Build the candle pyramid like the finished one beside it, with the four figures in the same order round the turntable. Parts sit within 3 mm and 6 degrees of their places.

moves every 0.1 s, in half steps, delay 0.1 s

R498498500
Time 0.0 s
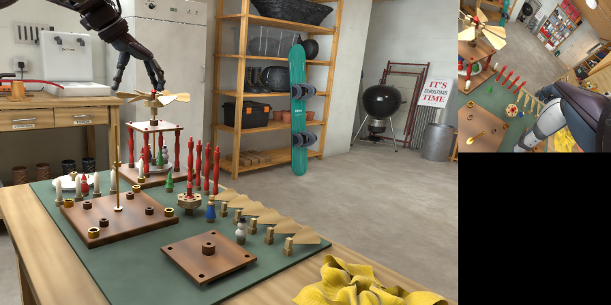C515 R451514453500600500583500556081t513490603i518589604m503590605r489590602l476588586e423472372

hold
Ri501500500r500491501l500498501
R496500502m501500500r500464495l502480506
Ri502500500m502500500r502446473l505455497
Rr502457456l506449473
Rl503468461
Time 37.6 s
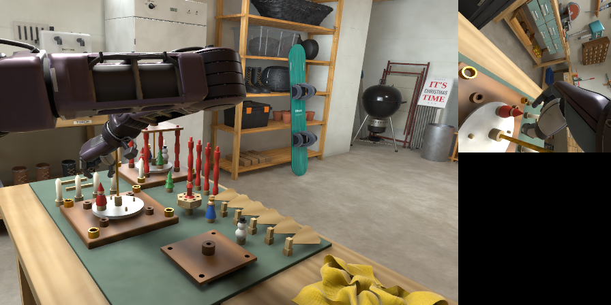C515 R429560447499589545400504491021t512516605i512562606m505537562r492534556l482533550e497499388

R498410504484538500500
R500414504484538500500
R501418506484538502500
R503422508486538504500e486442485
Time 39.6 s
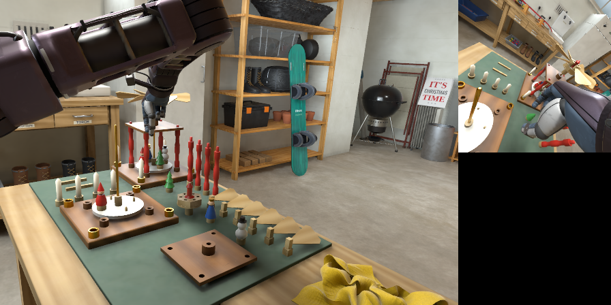C515 R456547474493600496469502595021t512516605i512562606m505537562r492534556l482533550e490485394

R519548546498538514500e493536531
R518550550498538514500e486530534
R514550553500538514500e482532538
R512550555502538514500e482542538
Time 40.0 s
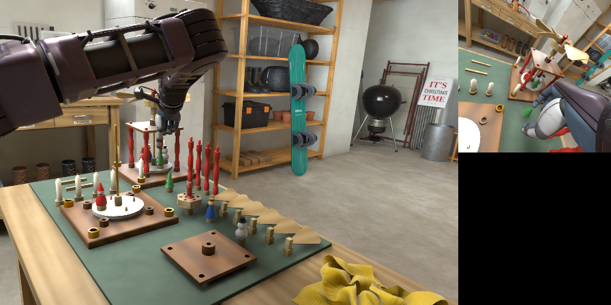C515 R459556484483598497491502600021t512516605i512562606m505537562r492534556l482533550e487492401

R510552555502540514500e478544541
R510556557504540514500e472542541
R508556557504538514500e468544542
R508560557506536513500e468558540
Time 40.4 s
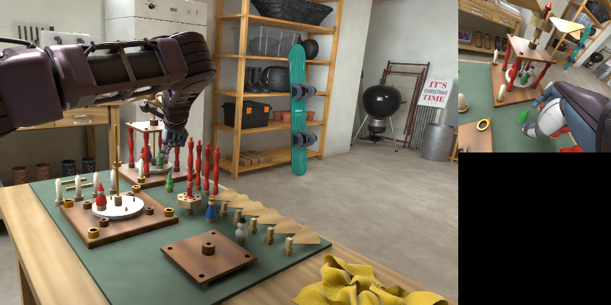C515 R461567495473596504519501598021t512516605i512562606m505537562r492534556l482533550e482501409

R507556547505530511500
R506550534505522508500
R502532518502514504500
hold
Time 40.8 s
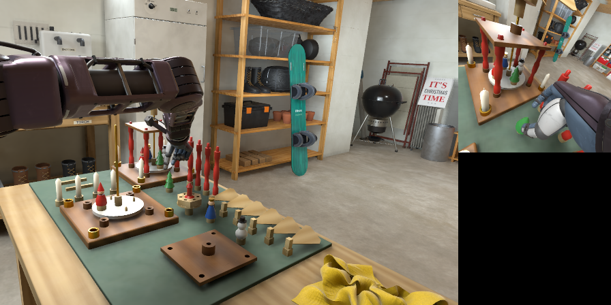C515 R462577503468594511534501594021t512516605i512562606m505537562r492534556l482533550e477510414

R500502502
hold
hold
R496516498
